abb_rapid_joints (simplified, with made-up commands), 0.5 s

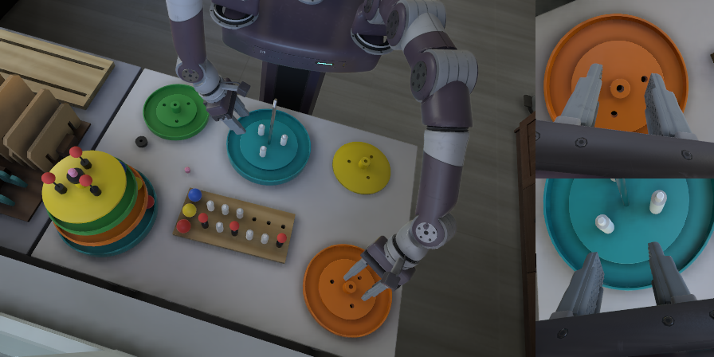R joints 11 15 45 116 70 31 9, 301 -123 105, -2 50 -86, 100 3 -1, 48. L joints 11 70 -2 61 40 39 99, 681 220 111, 39 -33 -86, -65 -76 0, 46. Torso joints 699. Base. Camera 837 -24 887, -44 0 -90, -16 98 8
T_ROB_R: MoveAbsJ [10.7,14.8,44.8,116.2,70.1,31.4,8.9], v10, fine, tool0;
T_ROB_R: g_MoveTo 47.6;
T_ROB_L: MoveAbsJ [11.2,70.0,-2.3,60.7,40.2,38.6,98.9], v10, fine, tool0;
T_ROB_L: g_MoveTo 45.5;
Set_torso [699.4];
Set_base [0.0,0.0,0.0];

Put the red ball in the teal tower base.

T_ROB_R: MoveAbsJ [8.8,31.7,23.5,106.5,31.0,30.6,34.5], v200, fine, tool0;
T_ROB_L: MoveAbsJ [11.2,69.9,-2.3,60.8,40.3,38.5,98.8], v10, fine, tool0;
Set_base [-0.2,0.3,0.0];
